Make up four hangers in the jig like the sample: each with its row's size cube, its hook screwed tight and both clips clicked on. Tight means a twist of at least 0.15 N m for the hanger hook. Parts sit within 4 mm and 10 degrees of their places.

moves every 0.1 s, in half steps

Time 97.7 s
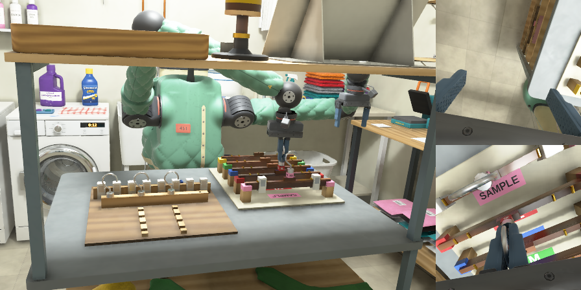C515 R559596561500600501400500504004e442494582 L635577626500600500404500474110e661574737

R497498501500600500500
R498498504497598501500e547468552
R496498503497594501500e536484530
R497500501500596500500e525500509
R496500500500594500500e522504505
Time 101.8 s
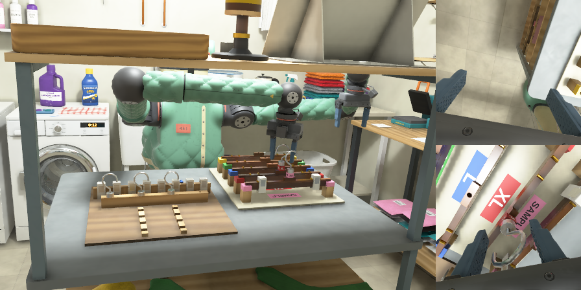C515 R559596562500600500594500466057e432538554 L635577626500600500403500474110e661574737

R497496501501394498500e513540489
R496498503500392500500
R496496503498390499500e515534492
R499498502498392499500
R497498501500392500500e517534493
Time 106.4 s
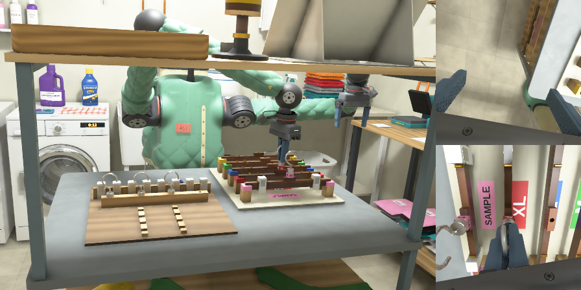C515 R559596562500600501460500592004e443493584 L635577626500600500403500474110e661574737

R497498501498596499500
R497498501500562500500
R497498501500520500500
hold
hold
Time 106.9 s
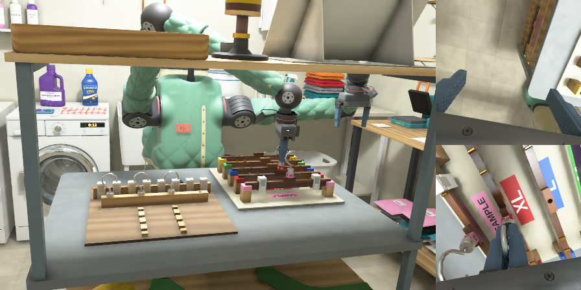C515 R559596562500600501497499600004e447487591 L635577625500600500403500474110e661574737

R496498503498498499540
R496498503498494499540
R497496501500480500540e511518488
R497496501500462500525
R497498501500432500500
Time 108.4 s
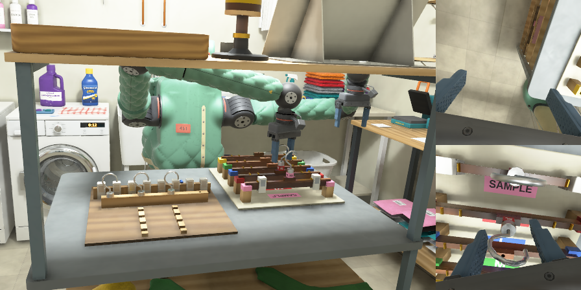C515 R559596561500600500426500433057e434516565 L635577625500600500403500474110e661574737

R498496504500394500500e508554472
R499498502500392500500
R497498501500392500500e510552476
R496498500500392500500
R496496503500392500500e512546482
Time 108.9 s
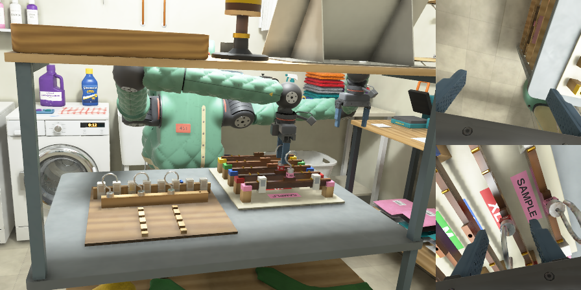C515 R559596561500600500519500402057e432528558 L635577626500600500403500474110e661574737

R498498504500392500500
R499498502500390500500e510544485
R497498501500392500500
R497496501498390499500e514542487
R498498504500392500500
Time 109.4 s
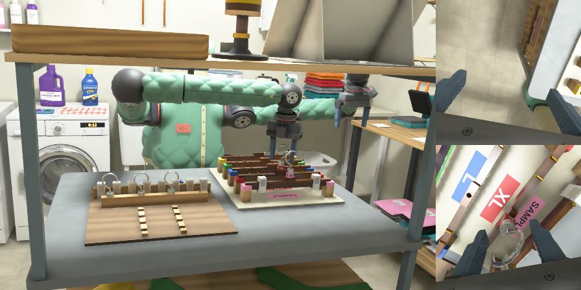C515 R559596561500600500594500465057e432539554 L635577626500600500403500474110e661574737

R496498503500392500500e515538490
R497498501500390500500
R497496501500390500500e515536492
R498498504501392498500
R497498501501394498500e513534493
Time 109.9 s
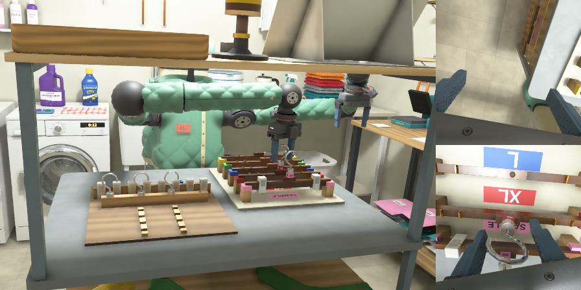C515 R559596562500600500578500563057e432548551 L635577626500600500403500474110e661574737

R497496501500392500500
R496496503498396499500e514526496
R499498502498438499500
hold
hold
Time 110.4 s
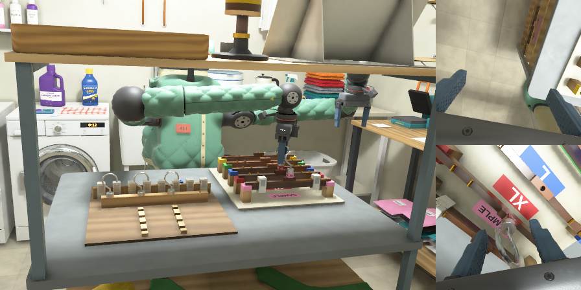C515 R559596562500600500529500596057e433552550 L635577626500600500403500474110e661574737

hold
R496496503500502500460
R496496503500506500460
R497496501500514500460
R497498501500526500460
R497498501500546500475
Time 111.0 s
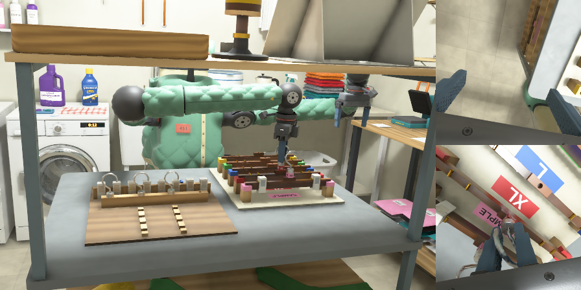C515 R559596562500600500540500592014e433551550 L635577626500600500403500474110e661574737

R497496501501566498500e507490504
R497496501501584498500
R497496501500598500500e510480507
R497498501500604500500
R499496502498606499500e510478507
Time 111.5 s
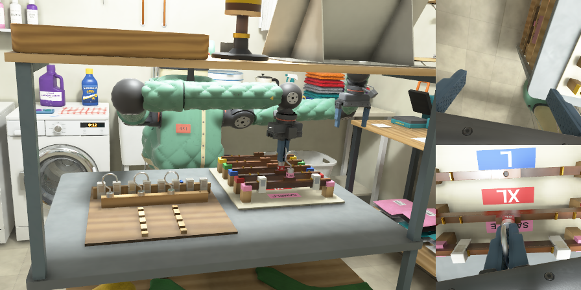C515 R559596561500600501594500534004e432546552 L635577626500600500403500474110e661574737

R498496504498604499500
R496496503500606500500e510474510
R497496501500604500500
R497496501500604500500e514472512
R497496501500604500500
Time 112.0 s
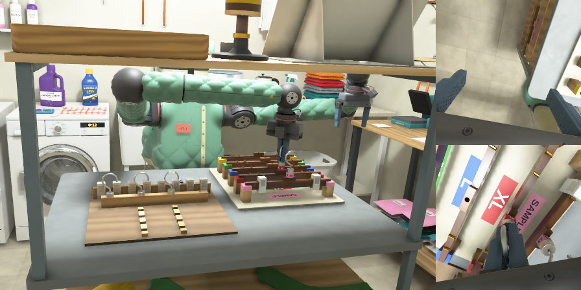C515 R559596562500600500580500440004e432537554 L635577626500600500403500474110e661574737

R497496501500604500500e516472513
R497498501499604502500
R497496501499602502500e517470516
R497498501500606500500e517464518
R497496501499606502500
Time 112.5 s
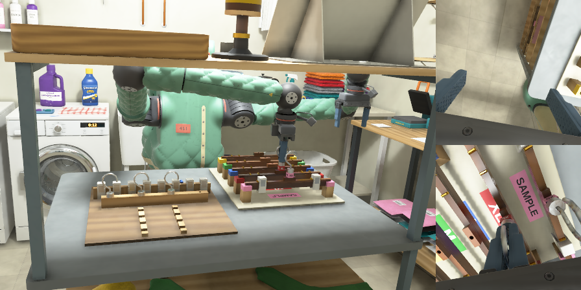C515 R559596562500600501493501400004e432527559 L635577626500600500403500474110e661574737

R497496501499604502500e519468519
R497498501499604502500
R497496501499606502500e521462525
R497496501497602501500
R497496501497604501500e523460528
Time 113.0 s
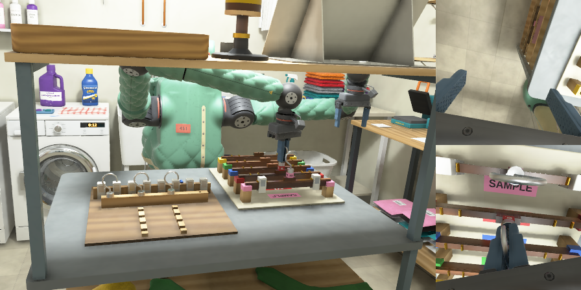C515 R559596562500600501413500451004e434515565 L635577626500600500403500474110e661574737

R497496501498604499500e526458532
R497496501498604499500
R497496501500602500500e530462534
R497496501500602500500
R497496501498606499500e534460538
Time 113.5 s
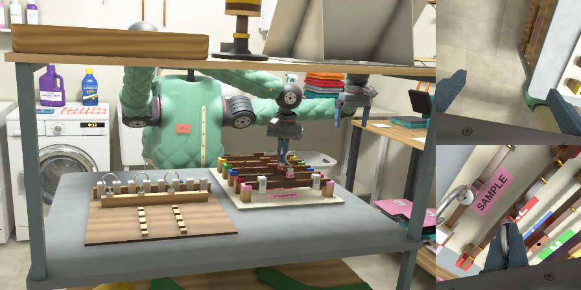C515 R559596562500600501411499545004e438502575 L635577626500600500403500474110e661574737

R497496501498606499500e536460542
R497498501498604499500
R497498501500604500500e543464548
R497496501500596500500
R496496503498558499500
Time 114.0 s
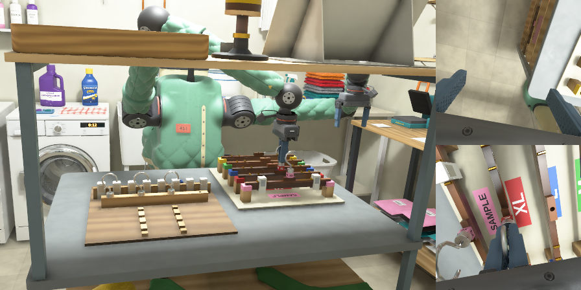C515 R559597562499600501487499599004e445489588 L635577626500600500403500474110e661574737

R497496501498522499500
R497496501
hold
R497496501500498500540
R497496501500498500540
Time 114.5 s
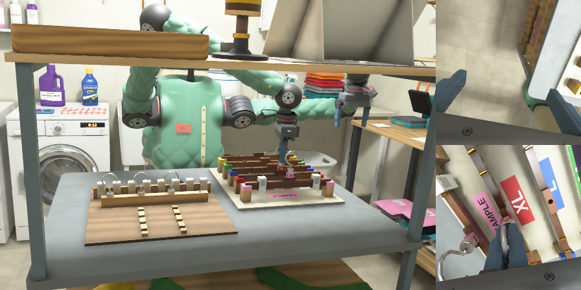C515 R559596561500600500496500600010e446488590 L635577626500600500403500474110e661574737

R496496503498494499540
R498498504498480499525
R499498502500462500500e504526475
R496498500500438500500
R497496501500414500500e489550449
